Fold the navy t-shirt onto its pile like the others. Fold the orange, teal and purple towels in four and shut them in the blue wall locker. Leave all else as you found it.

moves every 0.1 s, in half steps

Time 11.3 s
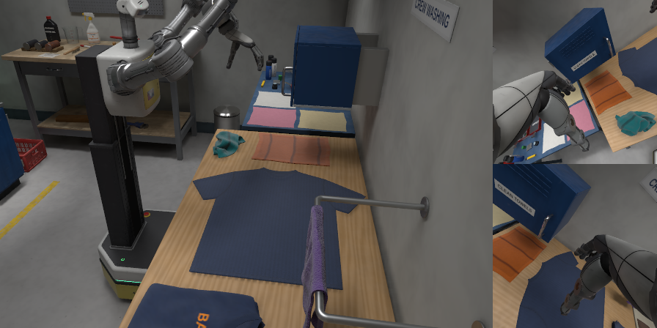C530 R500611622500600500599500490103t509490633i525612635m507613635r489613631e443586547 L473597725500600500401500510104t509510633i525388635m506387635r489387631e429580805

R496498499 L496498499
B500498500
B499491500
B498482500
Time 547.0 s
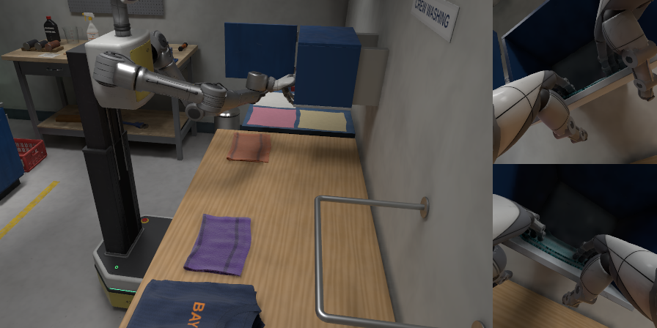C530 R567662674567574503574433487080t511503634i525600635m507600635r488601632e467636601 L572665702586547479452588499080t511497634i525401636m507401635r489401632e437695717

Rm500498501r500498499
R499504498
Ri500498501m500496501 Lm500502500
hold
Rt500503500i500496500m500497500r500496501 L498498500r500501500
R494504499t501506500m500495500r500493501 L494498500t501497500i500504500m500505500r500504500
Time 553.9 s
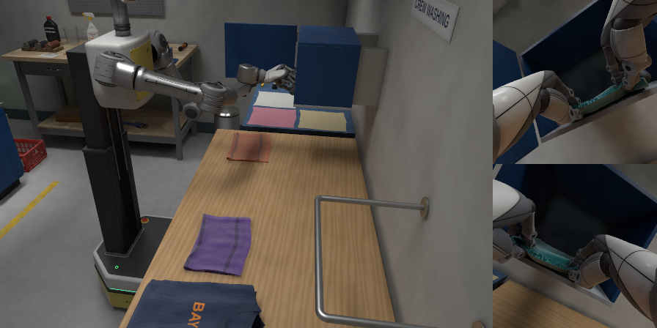C530 R557653675567574503574434487000t519550631i526566638m506564628r489547622e468633595 L561652704586547479452588499000t517461636i527446636m507443636r489448631e433697723

R505472497 L507466498t505461482
R507474496 L509466498t505461482
R507474496 L509468496t505461482
R509472496 L511468497t505461482
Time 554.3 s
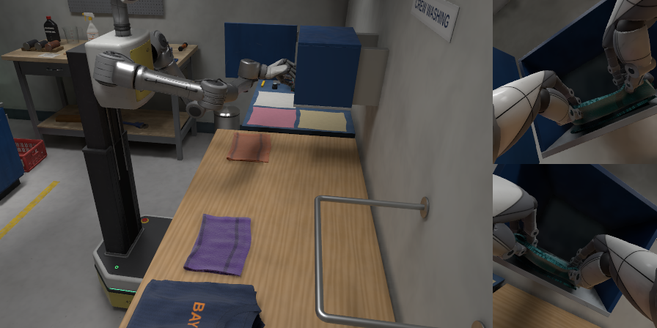C530 R559647675567574503574434487000t519550631i526566638m507564627r489547622e469630595 L564646704586547479452588499000t517460636i527446636m507443636r489448631e437694724

R514468495 L513468497t505461482
R516468494e505476505 L517468496t505461482
R520470495 L520470495t505461482
R522472493 L522472495t505461482
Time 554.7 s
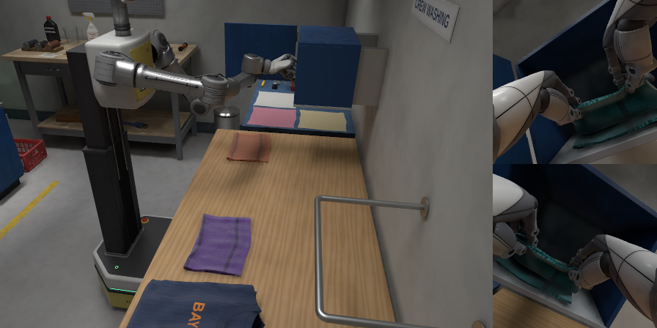C530 R563641674567574503574434488000t519550631i526566638m507564627r489547622e470626596 L568640703586547479452588499000t517460636i527446636m507443636r489448631e443690724

R522478493 L522478495t505461482
R524486494 L522484493t505461482
R524490494 L524490494t505461482
R524494494 L526494494t505461482
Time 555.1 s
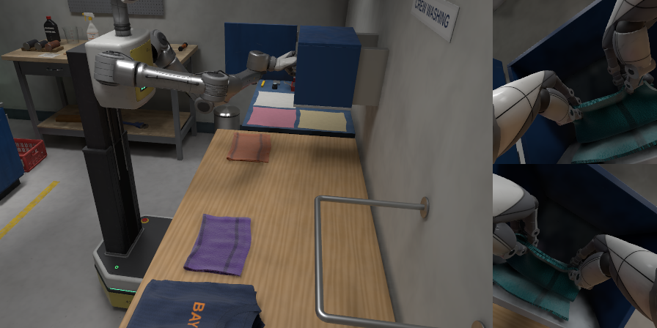C530 R569638674567574503574434487000t519550631i526566638m507564627r489547622e470623599 L574637702586547479452588499000t517460636i527445636m507443636r489448631e449687723

R527494492 L526496494t505461482
R529496493 L529496493t505461482
R527496492 L526494494t505461482
R524496494e498492518 L524496494t505461482
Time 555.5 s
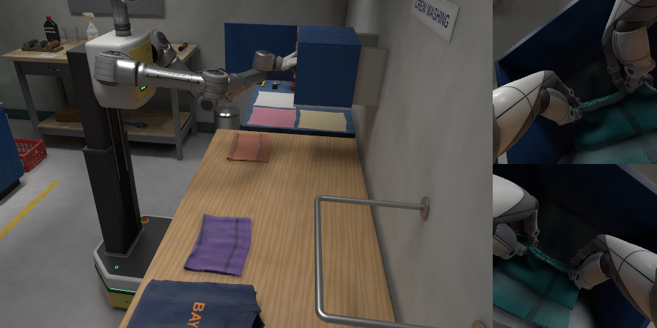C530 R575638673567574503574434488000t519550631i526566638m507564627r489547622e470623602 L580637701586547479452588499000t517460636i527445636m507443636r489448631e453683721

R518496494e498492516 L518496494t505461482
R510496494 L511496497t505461482
R503498497 L504496499t505461482
Lt505461482
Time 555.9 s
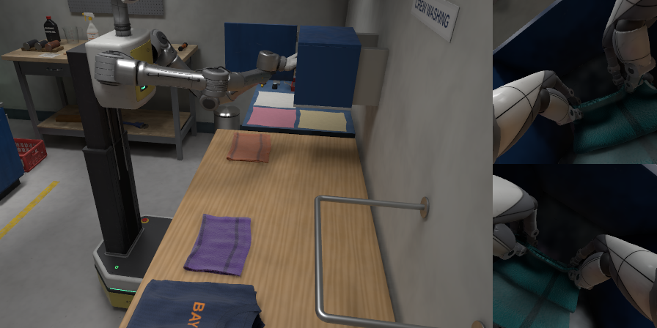C530 R579638672567574503574434487000t519550631i526566638m507564627r489547622e470621604 L584636701586547479452588499000t517460636i527445636m507443636r489448631e456682720

Lt505461482
Lt505461482
Lt505461482
L497498497t505461482
R497496497500500498500 L497496497t505461482
R497492497 L497492497500500498500t505461482
R497486497499500496500 L497484497500500494500t505461482
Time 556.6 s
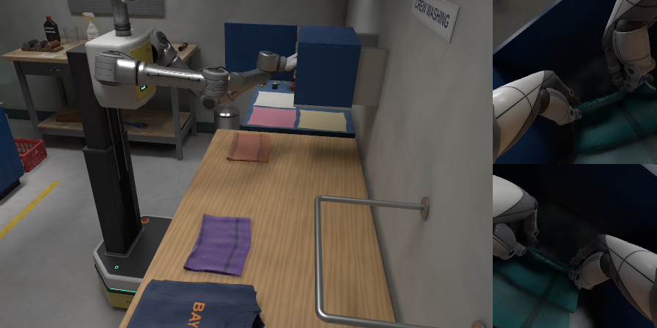C530 R579637672567574503573433487000t519550631i526566638m507564627r489547622e470621604 L584636701586546479452588499000t517460636i527445636m507443636r489448631e456682719

R499474496499498489500 L499476498498498491500t505461482
R501468496499498487500 L502470499499498487500t505461482
R503464495500498485500 L505468495498498485500t505461482
R505466495500498485500 L507468496497498487500t505461482
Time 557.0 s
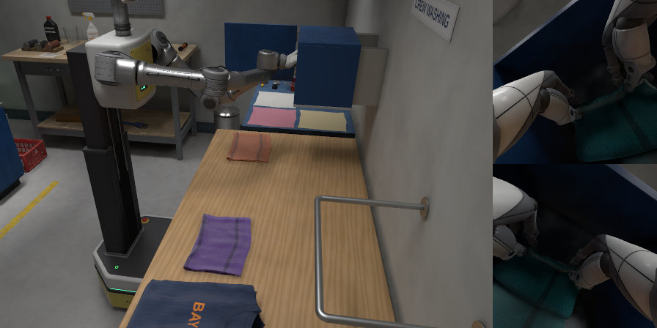C530 R580631672573568503568427489000t519550631i526566638m507564627r489547622e470620603 L585630700590539479460592498000t517460636i527445636m507443636r489448631e457681716

R510468494501498488500 L511470497497498487500t505461481
R514468495501500488500 L514468495499500487500t505461481
R517470496500500490500 L517472496499500489500t505461481
R519474497500500490500 L519474497498498491500t505461481
